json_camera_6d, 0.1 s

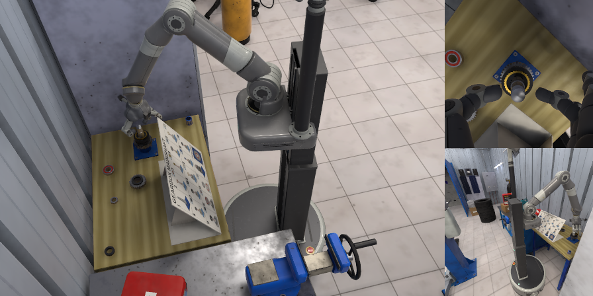R -378 -95 1902, -9 53 84, 63 -62 46, 52, tips 0 -38 161, 30 108 170, 0 37 163, -30 105 171. Base. Camera 1513, -6 -65 -76
{"arm": {"position": [-0.378, -0.095, 1.902], "rotation": [-0.770, -0.571, 0.284, 0.632, -0.624, 0.460], "gripper": 0.052, "thumb": [0.000, -0.038, 0.161], "index": [0.030, 0.108, 0.170], "middle": [0.000, 0.037, 0.163], "ring": [-0.030, 0.105, 0.171]}, "base": [0.000, 0.000, 0.000]}

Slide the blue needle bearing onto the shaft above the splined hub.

{"arm": {"position": [-0.364, -0.132, 1.880], "rotation": [-0.711, -0.654, 0.256, 0.691, -0.587, 0.421], "gripper": 0.051, "thumb": [0.000, -0.038, 0.160], "index": [0.030, 0.120, 0.161], "middle": [0.000, 0.037, 0.163], "ring": [-0.030, 0.121, 0.160]}, "base": [0.000, 0.000, 0.000]}
